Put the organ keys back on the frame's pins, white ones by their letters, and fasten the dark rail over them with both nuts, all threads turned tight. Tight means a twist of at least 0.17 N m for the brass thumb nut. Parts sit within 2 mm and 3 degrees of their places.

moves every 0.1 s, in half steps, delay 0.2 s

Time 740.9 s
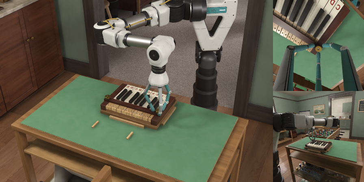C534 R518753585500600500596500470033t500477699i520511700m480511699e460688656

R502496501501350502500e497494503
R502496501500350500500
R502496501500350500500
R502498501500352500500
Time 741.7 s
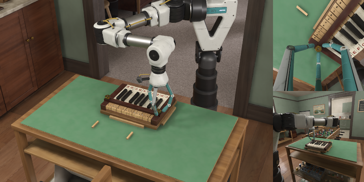C534 R518753585500600500527500596033t500477699i520511700m480511699e460687655

R501496504500358500500
R503496503500394500500
hold
R502498501
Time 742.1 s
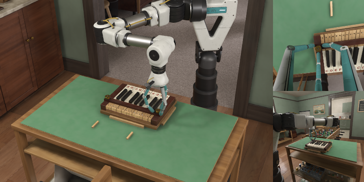C534 R518753585500600500452500588033t500477699i520511700m480511699e460687655

hold
hold
hold
R502496501498502501500t500503500i497499500m502499500
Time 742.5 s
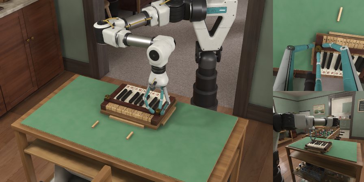C534 R518753585500600500437500577033t500477699i520511700m480511699e460687655

R502496501498508501500t500505500i495498500m504498500
R503496503500516500500t500505500i495498500m504498500
R501498504500530500500t500505500i495497500m504498500
R501498504500564500500t500501500i498499500m501499500
R501498502500600500500t500505498i493496497m506496498
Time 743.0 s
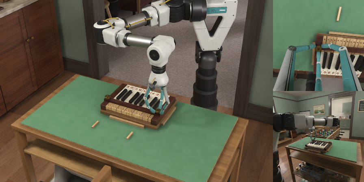C534 R518753585500600500440500580024t500482699i516509700m484509699e460687656

R502498501500628500500i492496497m506496498e499498502
R502498501500640500500i494497498
R502496501500646500500t500506499i494496498m506496498
R502496501498648501500t500507498i493495497m507494497
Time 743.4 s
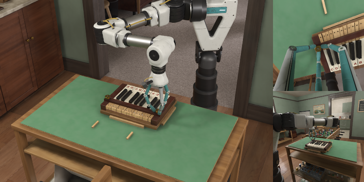C534 R518753585500600500487500599020t500483699i513508699m486509699e460688656

R501496502498650501500i492495497m508494497
R501496502498650501500t500508497i490494496m509492496e499500502
R501496502500650500500
R501496502500650500500t500509497i489492495m511491495
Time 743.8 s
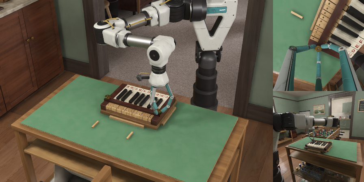C534 R518753585500600500561501579019t500484699i513508699m486509699e460688656

R501496502500650500500
R501496504500650500500i489492496e499498502
R501496504500650500500
R501496504498650501500
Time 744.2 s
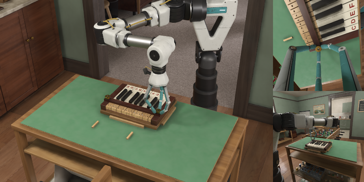C534 R518753585500600500599500512019t500484698i513508699m487509699e460688655

R501496504498650501500
R501496504498648501500
R501496504499648498500e497498505
R501496504499648498500
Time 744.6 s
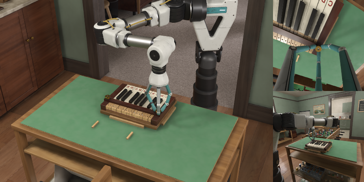C534 R518753585499600500578500437019t500484698i513509699m487509699e460688655

R501496504499650498500
R501496504500650500500m510490495
R501496504500650500500
R503496503500650500500e500498500
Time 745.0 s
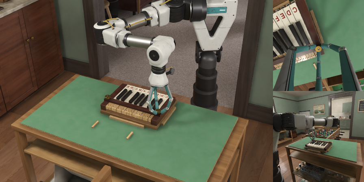C534 R518753585500600500509500400019t500484698i513508699m487509699e460688656

R503496503500650500500
R503496503500650500500
R503496503498650501500
R503496503498650501500
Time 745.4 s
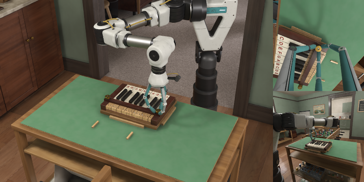C534 R518753585500600500435500424019t500484699i513508699m487509698e460688655

R503496503498648501500m509490496
R503494503500642500500e495498506
R503494503500604500500
R503494503500562500500
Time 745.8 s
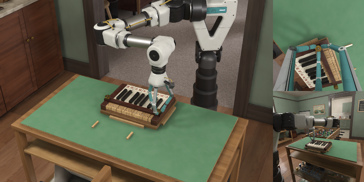C534 R518753585499600500400499493019t500484699i513508699m487508698e460689655

hold
hold
hold
hold
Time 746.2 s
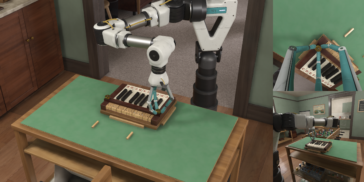C534 R518753585500600500404500528019t500484699i513508699m487508698e460688655

R503496503500498500500t500507498i491494497m507492497
R503496503500492500500t500502499i497498499m502497499
R503496503500484500500t500499500i501500500m499500500
R502496501500470500500t500499500i501501500m499501500
R502496501500436500500t500498500i501501500m498501500
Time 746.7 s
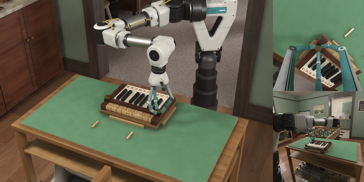C534 R518753585500600500404500527020t500483699i514508699m486508699e460688655

R502496501500400500500t500498500i502501500m498501500
R502498501500374500500t500497500i503501500m497502500
R503498503500360500500m498501500e497496505
R501498504500354500500t500498500i503501500m498501500
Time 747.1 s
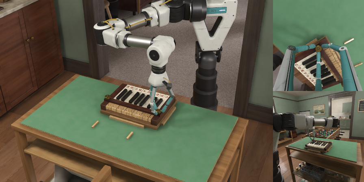C534 R518753585500600500400500492026t500480699i516510699m484510699e460688655

R501496502500352500500m498501501
R501498502500350500500t500498501
R502498501500350500500
R502498501501350502500m499500500
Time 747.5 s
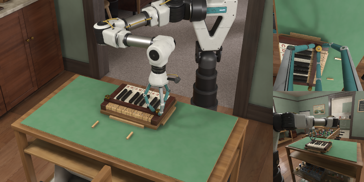C534 R518753585500600500434500425032t500478699i520511700m481511699e460688656

R503496503501352502500e497492503
R502496501501352502500
R502496501500352500500
R502498501500350500500
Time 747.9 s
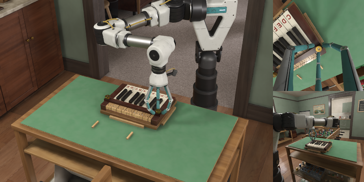C534 R518753585500600500508500400034t500476700i520511700m480511700e460688655

R501498502500350500500
R503498503500350500500
R502496501501350502500
R502496501501350502500e500496500
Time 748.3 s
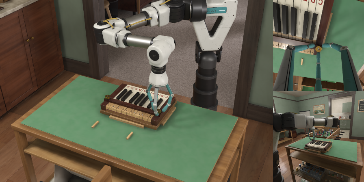C534 R518753585500600500577500436034t500476700i520511700m480511700e460688656

R502496501501352502500
R502498501500352500500
R503498503500352500500
R501498504500350500500
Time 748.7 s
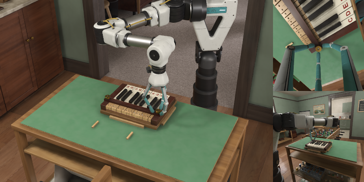C534 R518753585500600500600500510034t500476700i520511700m480511700e460687655

R501496504500350500500
R501496502500350500500e499496502
R502498501500350500500
R502498501500350500500
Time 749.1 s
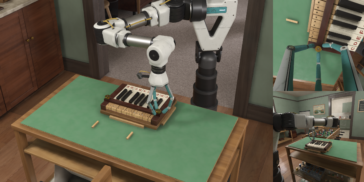C534 R518753585500600500562500578034t500476700i520511700m480511700e460688656

R502498501499352502500
R503498503499352502500
R503496503500358500500e499496502
R503496503500394500500
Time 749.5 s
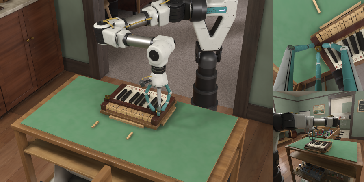C534 R518753585500600500488500599034t500476700i520511700m480511700e460687655

hold
hold
hold
hold
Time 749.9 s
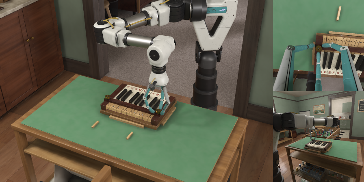C534 R518753585500600500438500579034t500476700i520511700m480511700e460687656

hold
R502498501500502500500t500503500i498498500m503499500
R502498501500508500500t500506500i496497500m505498500
R502498501500516500500i496498500m505497500
R501498502500530500500t500505500i495498500m505497500
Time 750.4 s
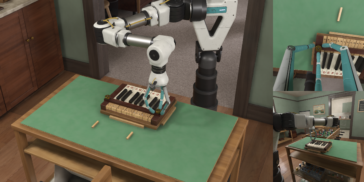C534 R518753585500600500437500578030t500478700i519510700m481511700e460687656

R501498502500564500500t500504499i495498499m504497499
R501498502500600500500t500507497i490495496m509495496
R502498501500628500500t500508497i490495496m509494496
R502496501500640500500i491495497e500498500
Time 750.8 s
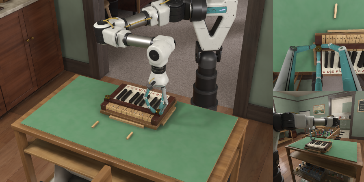C534 R518753585500600500454500589021t500483700i515508700m486509700e460687656

R502496501500646500500m508493497
R503496503498648501500
R501496504498648501500t500508498
R501496504500648500500t500509497i490494496m510492496
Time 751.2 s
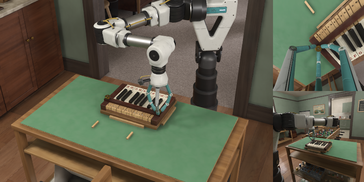C534 R518753585500600500526500597019t500484699i514508699m487509699e460687655

R501496502500650500500e500498500
R501496502500650500500t500510497i489493496m511491496
R502496501500650500500m512491495
R501496504500650500500
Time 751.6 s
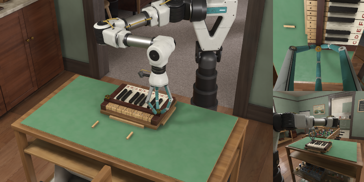C534 R518753585500600500587500549019t500484699i513508699m486508699e460688656

R501496504500650500500
R501496504500650500500i489492496e499498502
R503496503498648501500
R503496503498648501500
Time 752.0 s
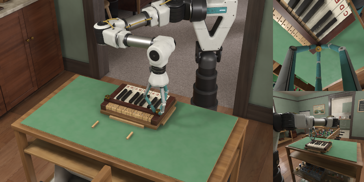C534 R518753585500600500596500472019t500484699i513508699m486509699e460688655

R503496503498648501500
R501496504499650498500
R501496504499650498500e497498505
R501496504499650498500m511490495
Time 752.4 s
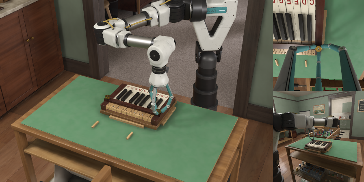C534 R518753585499600500548500412019t500484699i514508699m487509699e460688655

R503496503500650500500
R503496503500650500500
R503496503500650500500
R503496503498648501500
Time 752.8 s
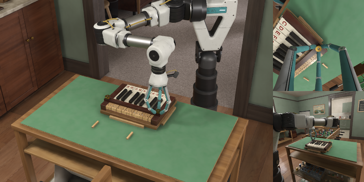C534 R518753585500600500470500405019t500484699i514508699m487509699e460688656

R503496503498648501500e499498502
R503496503498648501500
R503494503500650500500
R503496503499642498500i488492495m510489495
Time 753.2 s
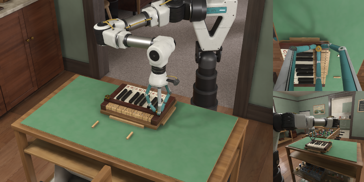C534 R518753585499600500411499454019t500484699i514508699m487509699e460689655

R502496501500606500500
hold
R502494501500528500500
hold
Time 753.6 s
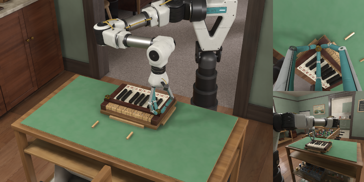C534 R518753585500600500402500522019t500484699i514508699m487508699e460689656

hold
hold
R503496503498496501500t500508498i491494497m508492497
R503496503498492501500t500503499i497498499m503497499
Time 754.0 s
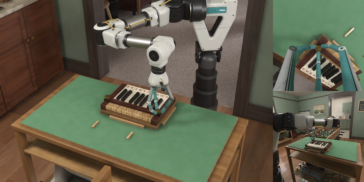C534 R518753585500600500404500529019t500484699i514508699m486508699e460689655

R503496503500484500500t500499500i501500500m499500500
R503496503500470500500t500499500i501500500m499501500
R502496501500436500500t500498500i501500500m498501500e500494500
R502496501501400502500t500498500i502501500
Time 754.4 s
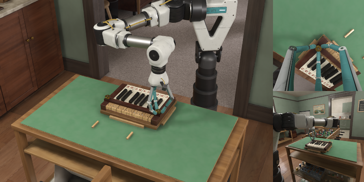C534 R518753585500600500403500524022t500483699i515509699m485508699e460689656

R502496501501372502500t500496500i504501500m497502500
R503498503501360502500m497502500
R501498504500354500500i502501500
R501498504500352500500t500499500i501501500m498501500e497496505
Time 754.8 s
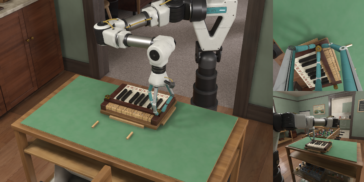C534 R518753585499600500404499474029t500479699i518510699m483510699e460688655

R501498502500352500500t500499500
R502498501500350500500t500499500
R502498501501350502500
R502498501501350502500
